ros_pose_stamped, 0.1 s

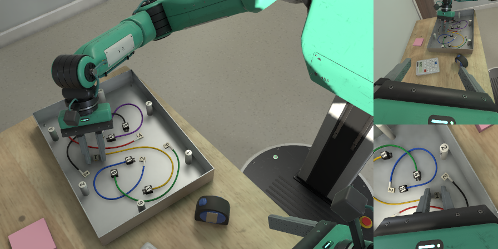R 605 -364 21, 24 37 -90, 85 -53 1, 24. L 597 56 256, 17 -81 -56, -92 7 -38, 110. Camera 789 118 748, -44 -43 -79, -70 71 0
right_pose: {position: {x: 0.6046, y: -0.3641, z: 0.0212}, orientation: {x: -0.851, y: -0.473, z: -0.202, w: 0.106}}
right_gripper: {position: 0.0241}
left_pose: {position: {x: 0.5973, y: 0.0563, z: 0.2559}, orientation: {x: 0.534, y: -0.703, z: 0.424, w: 0.202}}
left_gripper: {position: 0.1100}

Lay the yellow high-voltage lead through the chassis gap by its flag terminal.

right_pose: {position: {x: 0.6049, y: -0.3640, z: 0.0187}, orientation: {x: -0.851, y: -0.473, z: -0.202, w: 0.106}}
left_pose: {position: {x: 0.5974, y: 0.0565, z: 0.2557}, orientation: {x: 0.534, y: -0.703, z: 0.424, w: 0.202}}
